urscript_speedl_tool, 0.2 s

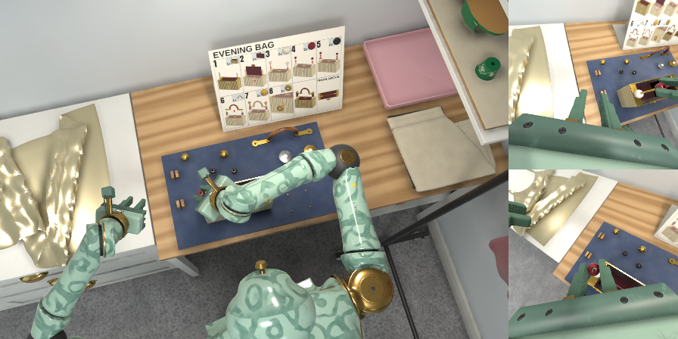R -143 1161 316, -51 79 33, 53 -1 85, 21. L -314 1138 284, 13 78 61, 98 -1 -20, 24. Base. Camera 1386, 0 95 31, 100 0 0

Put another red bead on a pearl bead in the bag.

speedl(in_tool([-0.015, 0.000, 0.016, 0.00, 0.00, 0.00]), a=5) # right
rq_move(229) # right
speedl(in_tool([0.000, 0.000, 0.000, 0.00, 0.00, 0.00]), a=5) # left
rq_move(199) # left
set_base([0.000, 0.000, 0.00])
